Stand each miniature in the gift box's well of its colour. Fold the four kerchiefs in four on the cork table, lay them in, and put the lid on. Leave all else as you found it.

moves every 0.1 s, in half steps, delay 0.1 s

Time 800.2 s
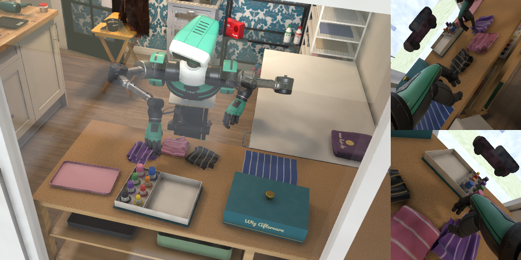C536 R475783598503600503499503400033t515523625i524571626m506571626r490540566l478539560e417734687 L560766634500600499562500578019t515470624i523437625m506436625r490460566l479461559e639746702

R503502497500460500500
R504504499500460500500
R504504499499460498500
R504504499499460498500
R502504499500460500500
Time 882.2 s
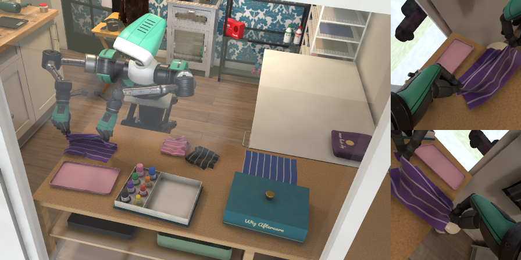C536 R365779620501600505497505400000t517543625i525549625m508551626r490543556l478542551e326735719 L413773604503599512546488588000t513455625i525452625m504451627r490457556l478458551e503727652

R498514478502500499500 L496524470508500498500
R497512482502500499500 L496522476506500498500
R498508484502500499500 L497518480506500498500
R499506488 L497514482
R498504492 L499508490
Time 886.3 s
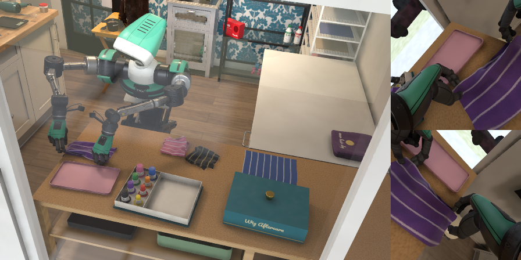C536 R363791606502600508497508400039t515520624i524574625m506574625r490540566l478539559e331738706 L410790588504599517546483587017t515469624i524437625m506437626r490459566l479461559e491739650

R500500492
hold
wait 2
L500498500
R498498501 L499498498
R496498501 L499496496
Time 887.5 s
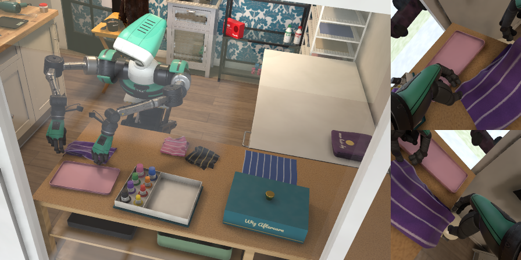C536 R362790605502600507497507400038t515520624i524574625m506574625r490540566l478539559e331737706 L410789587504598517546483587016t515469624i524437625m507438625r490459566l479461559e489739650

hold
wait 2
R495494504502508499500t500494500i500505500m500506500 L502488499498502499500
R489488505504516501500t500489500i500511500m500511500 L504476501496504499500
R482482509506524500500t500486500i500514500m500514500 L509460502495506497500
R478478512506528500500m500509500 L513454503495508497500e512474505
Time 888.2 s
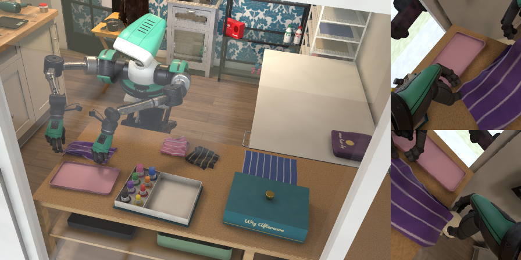C536 R360789606502600508492508401049t515515625i524579625m506579625r490540566l478539559e331737707 L410787586505599515547484587016t515469624i524437625m507438625r490459566l479461559e490738650

R477478513508532500500 L517454510496510499500e522468504
R478480512510532499500i500501500 L523460516494510500500e540474503
R486486510510532497500 L528468525494514502500
R490490509509532495500 L533472528495518504500
R493494506510532493500 L532478535497520505500
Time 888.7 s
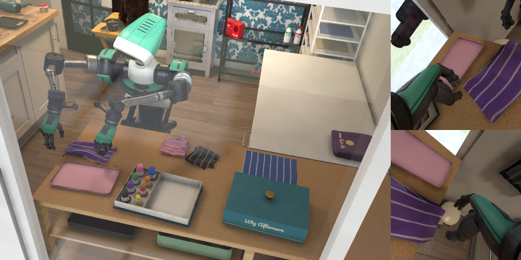C536 R355784609506599514467515407068t515505624i524588625m506588625r490540566l478539559e332733706 L415777589507599510554488583016t515469624i524437625m507438625r490459566l479461559e497732651

R493492506510532493500 L532478535497518503500
R495492505510532493500 L532480535499518502500
R496492507509532493500 L534478534497518503500
R496494507508532492500 L535480536497518505500
R494494508508532492500e510488491 L532478535497516505500e554494514
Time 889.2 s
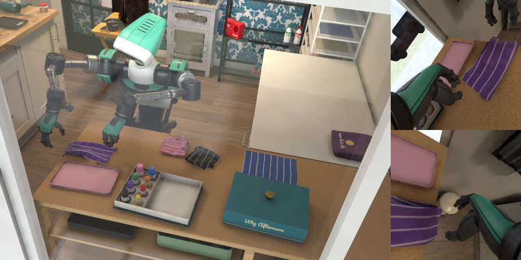C536 R354783610517597519444525421068t515505624i524588625m506588625r490540566l478539559e335732703 L423772597505600505567493574016t515469624i524437625m507438625r490459566l479461559e513731652

R496492507510532493500 L532480535499516502500
R496492507510532493500 L532480535499516502500
R496494509510532493500 L535480536497518503500
R496494507509530493500 L532480535497518503500
R496494507509528493500 L529480531499516502500
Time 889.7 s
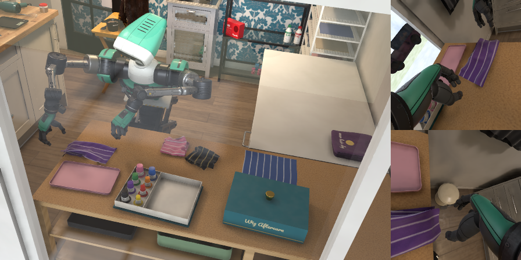C536 R354781612529594520426535442068t515505624i524588625m506588625r490540566l478539559e337730701 L432767606502600502577497563016t515469624i524437625m507438625r490459566l479461559e526731656

R496496507507524494500 L526484526499512502500
R495496505505520495500 L520488521499510502500
R499496504505514496500 L514492515
L507494509500504500500
hold
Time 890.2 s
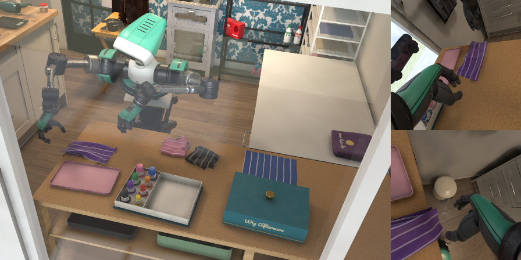C536 R353780614538591518419542460068t515505624i524588625m506588625r490540566l478539559e338730700 L438763612500600499584500555016t515469624i524437625m507438625r490459566l479461559e534732659

R498500501
hold
hold
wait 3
B500502499
R498498499 B500504498
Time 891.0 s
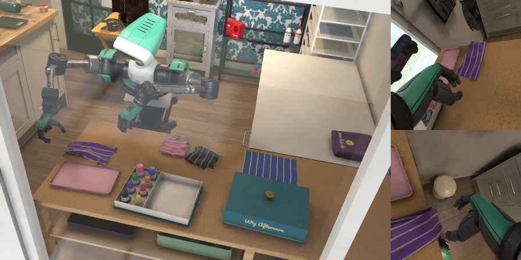C536 R353780614538591519418542460068t515505624i524588625m506588625r490540566l478539559e339730699 L438763612500600499584500554016t515469624i524437625m507438625r490459566l479461559e534732659

B500505496
R499498496500498500500 B500506496
R495500497 B501507495
R495500497500498500500 B501509494
R495500497500496500500 B501510493
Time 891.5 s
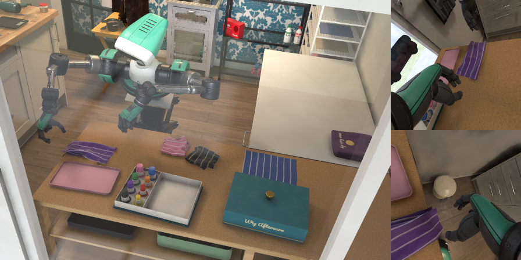C536 R353780614538591519418542461068t515505624i524588625m506588625r490540566l478539559e341731700 L439763612500600499585500553016t515469624i524437625m507438625r490459566l479461559e536732658

R495500495 B500512493
R495498495498496501500 L502498501 B501512492
R493498496 B501513491
R490498494500496500500 B501514490
R490500494 B501516490
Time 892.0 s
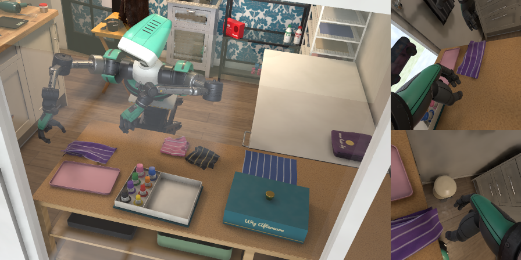C536 R353780614538591518418542460068t515505624i524588625m506588625r490540566l478539559e345731700 L440763610500600499586500551016t515469624i524437625m507438625r490459566l479461559e538732654

R494498493500496500500 B501516489
R494498493500496500500 B501517489
R492500494500494500500 B501517489
R490500494 B501518488
R492500492498496501500 B501518488
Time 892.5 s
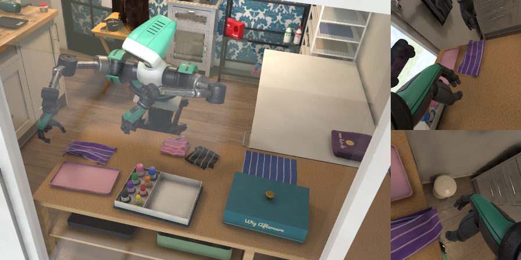C536 R353780614538590519419543461068t515505624i524588625m506588625r490540566l478539559e352732701 L442763609500600499588500548016t515469624i524437625m507438625r490459566l479461559e542732648

R490498493498496501500 B501518488
R490498493500494500500 B501518488
R490500493500494500500 B501518487
R490500494 B501519487
R492498494500496500500 B501518488
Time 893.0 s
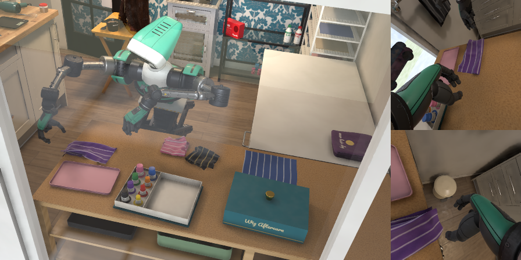C536 R353780614538590519419543460068t515505624i524588625m506588625r490540566l478539559e359732701 L445763607500600499590500544016t515469624i524437625m507438625r490459566l479461559e546732642

R490500494500496500500 B501518489
R490498493500494500500 B501517489
R490500493 B501517489
R492498494501496502500 B501516489
R493500496501496502500 B501515490
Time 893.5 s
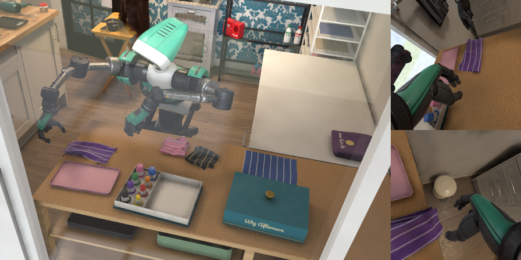C536 R353780614539590519419543461068t515505624i524588625m506588625r490540566l478539559e366733700 L447763605500600499592500540016t515469624i524437625m507438625r490459566l479461559e550732636

R493498496500496500500 B501514490
R493500496 B501513491
R493498496498496501500 B501513492
R495500495 B501511493
R495498495 B501510493
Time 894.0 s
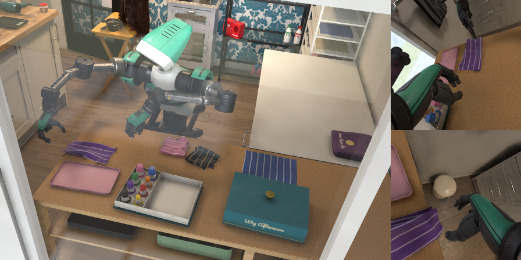C536 R353780614538591518418542461068t515505624i524588625m506588625r490540566l478539559e372734699 L449763603500600499593500537016t515469624i524437625m507438625r490459566l479461559e552732631

R495498497500498500500 B501509494
R496500499 B500508495
R498500499500498500500 B500506496
R498498499 B500504497
B500503498
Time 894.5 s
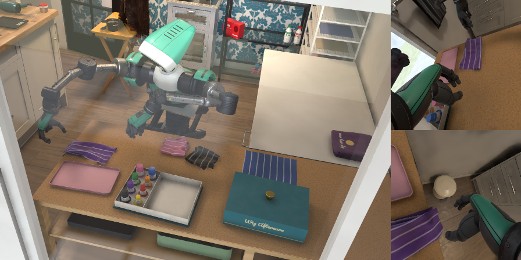C536 R354780614538591518418542461068t515505624i524588625m506588625r490540566l478539559e376734698 L450763602500600499594500535016t515469624i524437625m507438625r490459566l479461559e554732628

hold
hold
hold
hold
R502502501499506498500
R505506503501514496500
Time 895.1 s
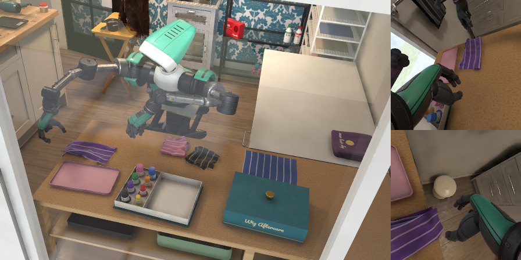C536 R354780614538591518418542461068t515505624i524588625m506588625r490540566l478539559e377734698 L450763602500600499594500535016t515469624i524437625m507438625r490459566l479461559e554732627

R507512504502524491500
R507514504501530489500
R509516504501534489500
R509516504501534489500
R509516504501532487500
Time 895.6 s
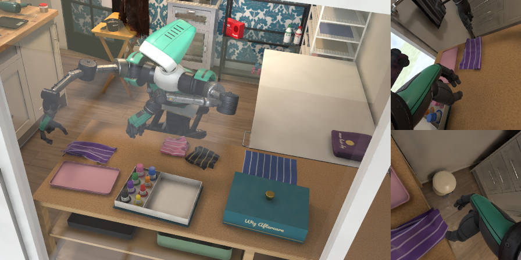C536 R356783614547588510415548478068t515505624i524588625m506588625r490540566l478539559e376736698 L450763602500600499594500535016t515469624i524437625m507438625r490459566l479461559e554732627

R509516504501532487500
R510516506501532489500
R510514506503534489500
R510514506503534489500
R509516504501532487500e495502504
